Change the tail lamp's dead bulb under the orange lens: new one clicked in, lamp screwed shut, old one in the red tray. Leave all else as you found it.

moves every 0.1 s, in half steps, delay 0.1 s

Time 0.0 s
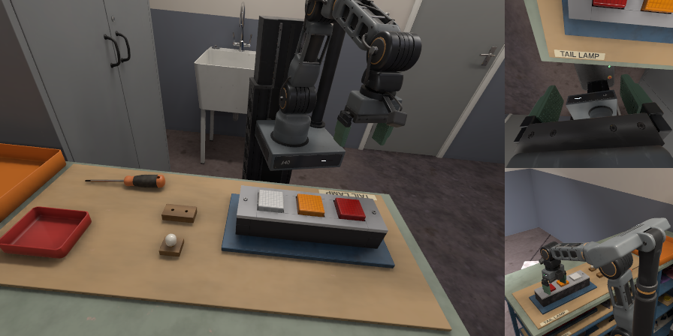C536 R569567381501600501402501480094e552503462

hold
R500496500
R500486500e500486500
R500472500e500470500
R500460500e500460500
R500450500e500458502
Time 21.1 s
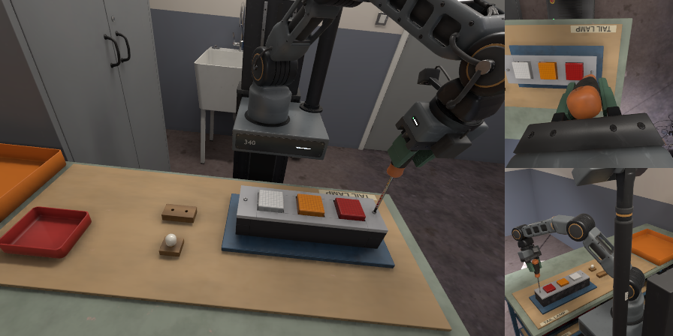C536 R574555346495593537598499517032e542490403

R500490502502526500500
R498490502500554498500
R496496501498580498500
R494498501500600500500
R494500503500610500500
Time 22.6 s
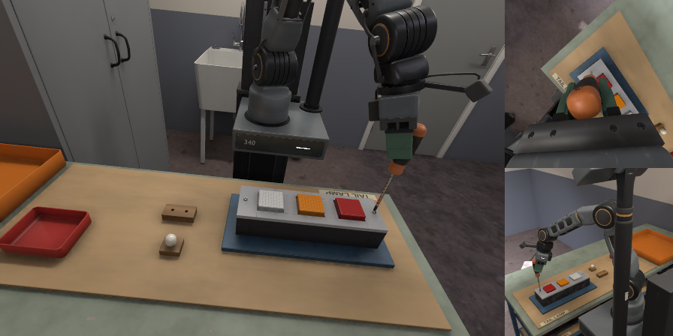C536 R573554349529593477441498419032e529471431

R504498499500582498500
R504500501500584498500
R504500499500586498500
R504500499500590500500
R504500497500594500500
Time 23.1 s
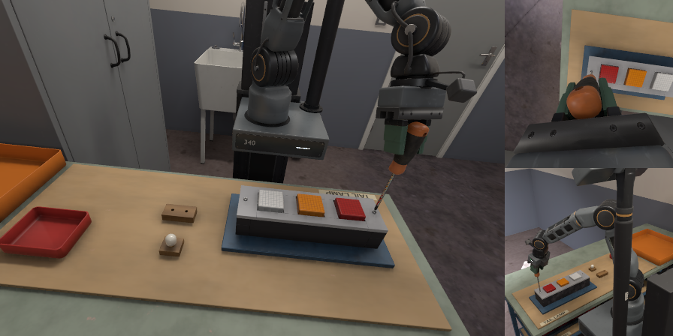C536 R574554349505593463401498484032e532471433

R504500497498600498500
R502500498498608498500
R502500498500612498500
R501500496500608498500
R501500496500590500500
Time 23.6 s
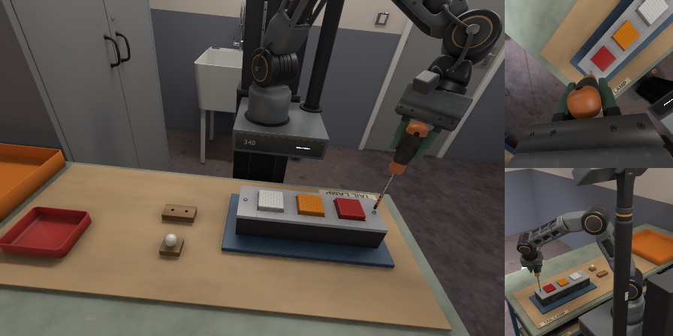C536 R575554349472593476431498573032e542477423

R500500498500568500500
R500500498498538500500
hold
hold
R500504500
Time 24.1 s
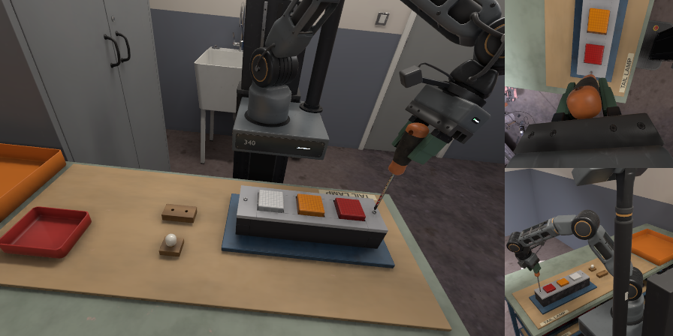C536 R576554348463593493477498597032e546482416

R502510498
R502512498
R500510500500496500500
R499506504500474498500
R497506506498448498500
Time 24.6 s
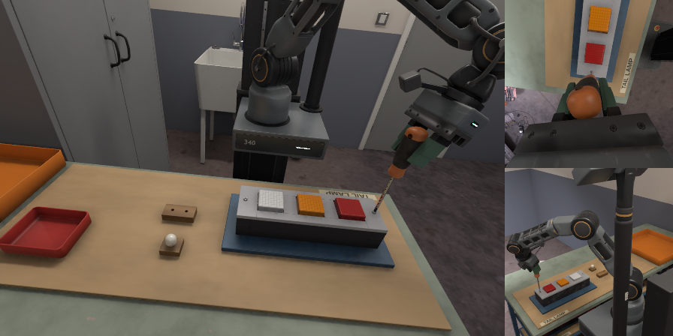C536 R576555348463593492475499597032e547482416

R497506506498420500500
R499506504500398500500
R496506503502388502500
R496506503502386502500
R496506503502396502500
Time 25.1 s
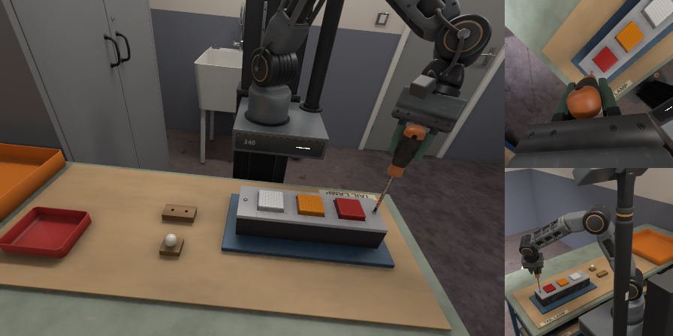C536 R575555349480592467415500552032e539474427

R496506503502404502500
R496506501502410502500
R496506501502416502500
R496506501502420502500
R496506499502420502500
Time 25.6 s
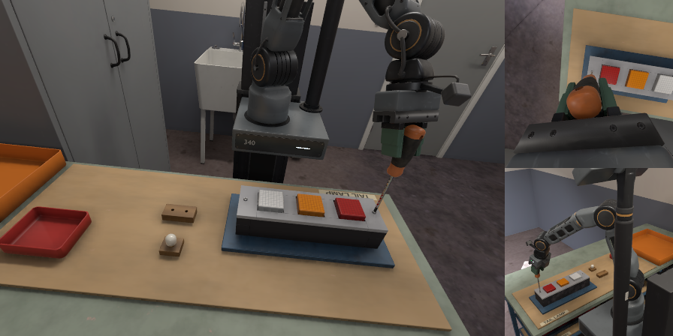C536 R574555349513592464406500467032e531471433

R496508499500418502500
R496508499500418502500
R498508498501408504500
R497508496501398504500
R497508496502390502500
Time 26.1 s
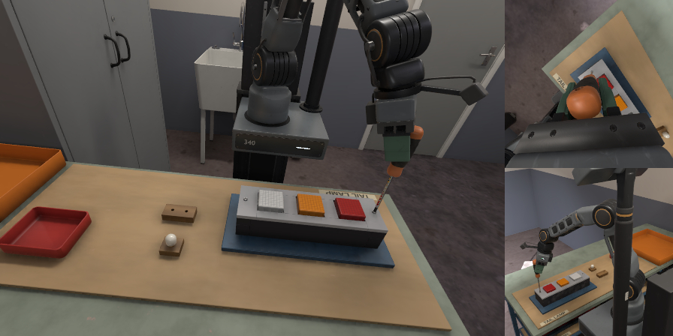C536 R573555349534592483457500410032e529472428

R499508496502388502500
R502508498500386502500
R502508498500386502500
R504508497502386500500
R504508499502388500500
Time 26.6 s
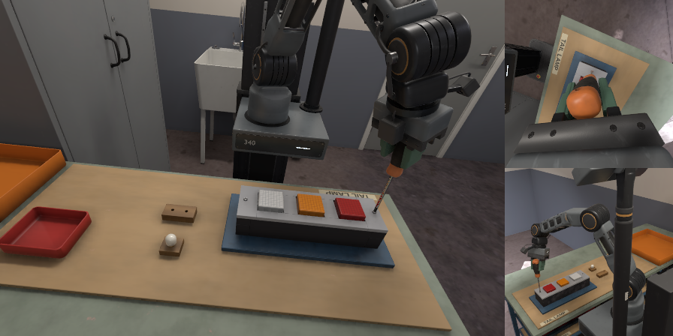C536 R573555347531593521557500418032e533480412

R504508501502386500500
R504508501502388500500
R504508501502404502500
R502508502502426502500
R501502504502458500500
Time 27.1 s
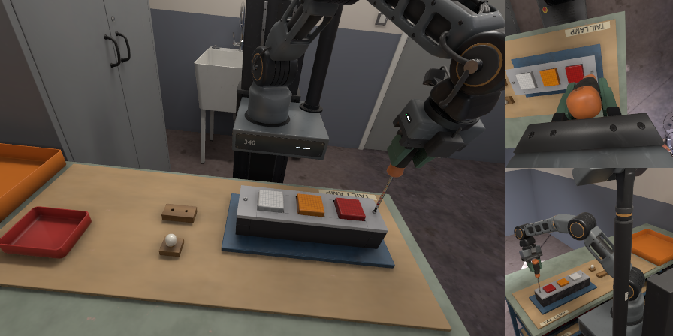C536 R574555346499593537600500504032e541489403

R498494502502490500500
R498490502502522500500
R496490503502548500500
R496496503500574500500
R494498503500598500500
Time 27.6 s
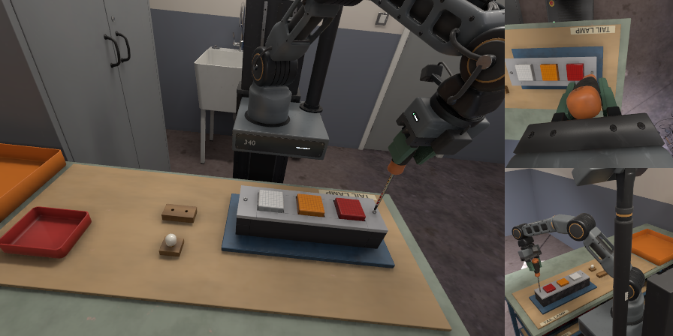C536 R574554347499593537600500504032e541489403

R494498503500608498500
R494500503500612498500
R497500505500612500500
R499498504500610500500
R499498506500610500500
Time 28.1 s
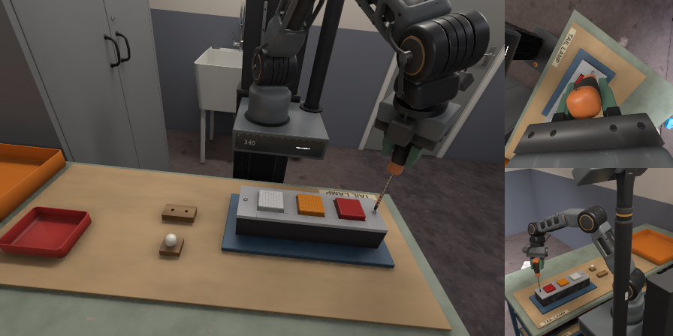C536 R573554347531593521557500418032e533480413

R499498506500612500500
R501498506500608500500
R503498504500606500500
R505498503498600500500
R505498503498590498500
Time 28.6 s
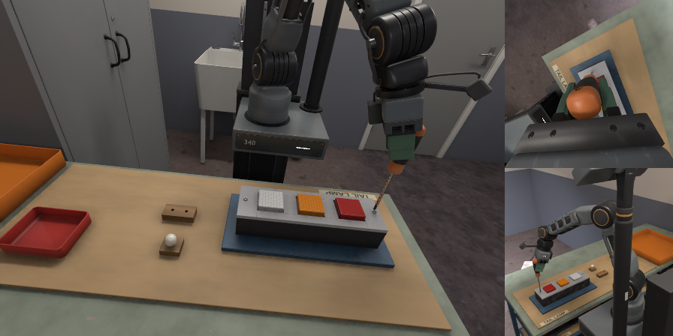C536 R573554349534593485459500409032e529472428

R504498501500584498500
R504498499502582498500
R504500501500582498500
R504500501500584498500
R504500499500590500500
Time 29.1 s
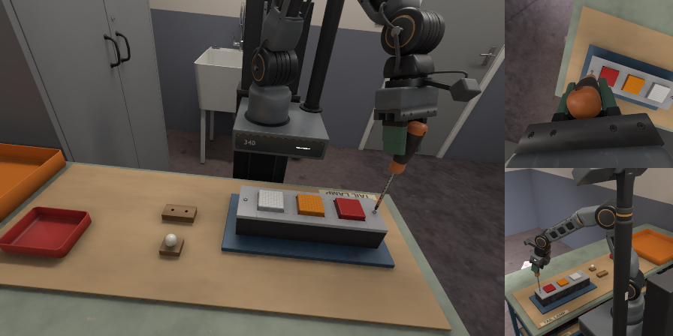C536 R574554349512593464406500467032e530471434

R504500497500594500500
R506500497500600498500
R504500497500608498500
R503500495500612498500
R503500494498610498500
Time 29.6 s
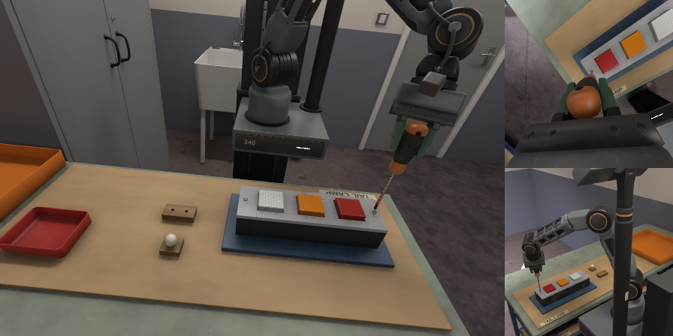C536 R575554349480593469416500554032e539474427

R501500496498592500500
R500500498500570500500
R500500500500540500500
R498500500500514500500
hold
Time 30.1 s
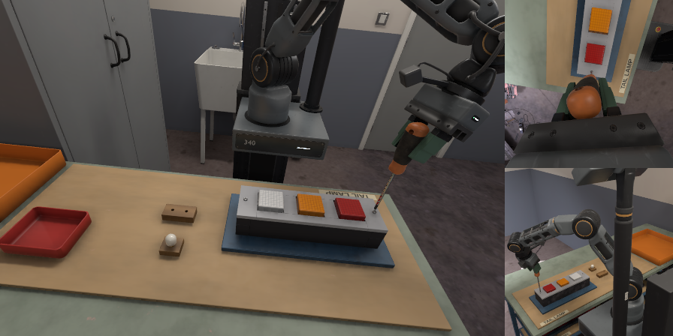C536 R576554348463593491476500597032e546481417

hold
R500506498
R499514496
R499516496
R498512500500496500500
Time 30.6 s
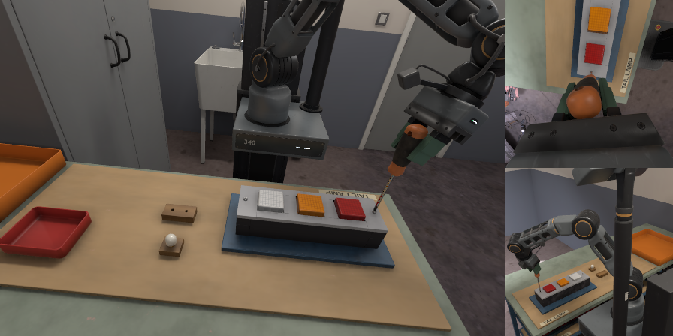C536 R576555348464593491476500597032e546482417

R496510501500474498500
R494510503499448496500
R494510503502418498500
R496510501502398500500
R498510500502388502500
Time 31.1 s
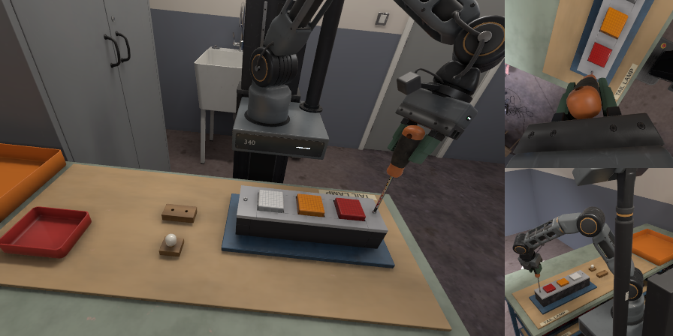C536 R575555348471593478443501582032e542478422

R498510500502388502500
R498510500502394502500
R498510500502402502500
R498510500502408502500
R498510500500412502500
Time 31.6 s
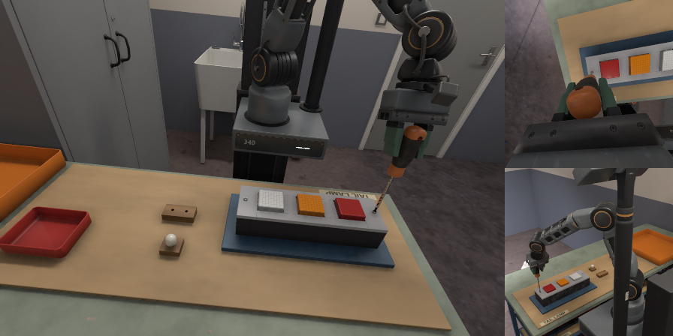C536 R574555348502593464400501497032e533472431

R498512500500414502500
R500512500501414504500
R500512498503414504500
R498512498503410504500
R498512500502402502500
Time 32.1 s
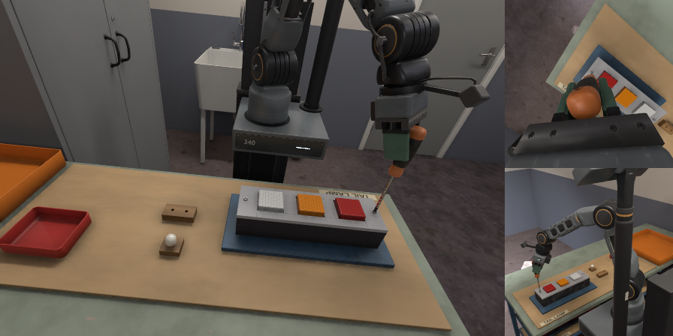C536 R574555348528593476433501426032e530472430

R498512500500394502500
R500512500501388504500
R502514500501386504500
R502514500502386502500
R500514500502386502500
